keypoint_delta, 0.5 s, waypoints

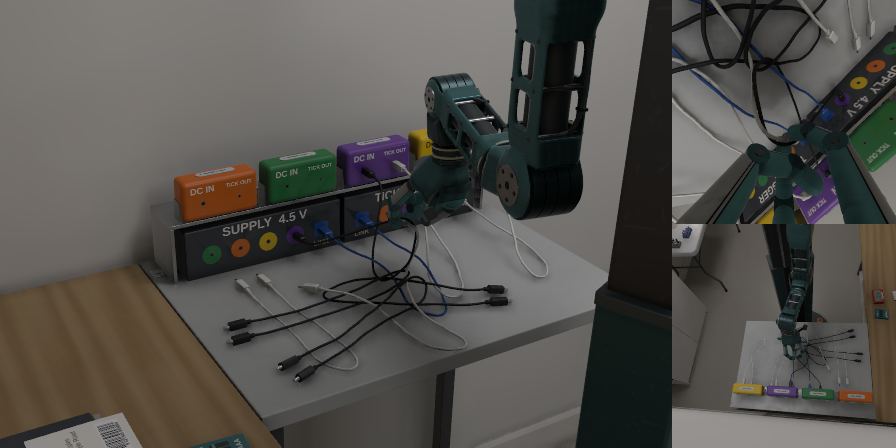R 119 643 1374, -41 82 39, -59 -57 57, 20, tips 0 29 105, 12 7 152, -11 6 151. Base. Camera 1563, 0 43 90, 100 0 0

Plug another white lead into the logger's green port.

R594506565500485531523499517t500500500i480489488m518489488 B500500500
